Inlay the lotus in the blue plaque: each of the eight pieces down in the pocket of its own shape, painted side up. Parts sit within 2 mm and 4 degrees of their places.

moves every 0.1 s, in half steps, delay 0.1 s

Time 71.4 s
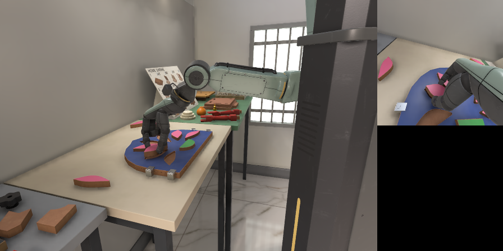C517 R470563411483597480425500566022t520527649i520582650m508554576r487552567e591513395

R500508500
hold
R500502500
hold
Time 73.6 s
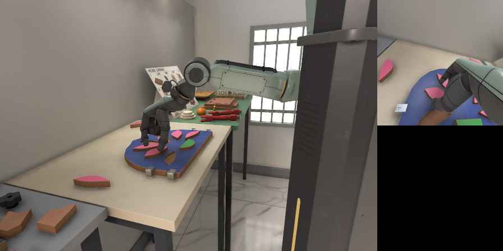C517 R470560411483597481426500567031t519521649i520591650m508552589r487548579e591513395

R464492465504526494500
R454498454506534492500
R447500448508538491500
R445500446507542489500
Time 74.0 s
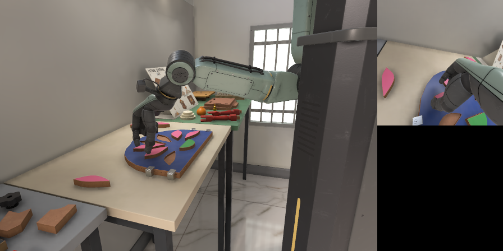C517 R462558403484598488442500582031t519521649i520591650m508552589r487548579e579515398

R442500445505542488500
R442498445503542489500
R448500449503538489500
R451500453501536489500
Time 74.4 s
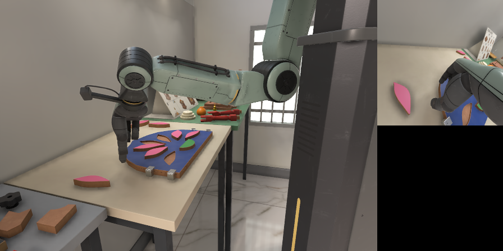C517 R450558391489599497471500596031t519521649i520591650m508552589r487548579e554513392

R452502455501536489500
R453502458501534491500
R458506461499530492500
R462510466499526492500
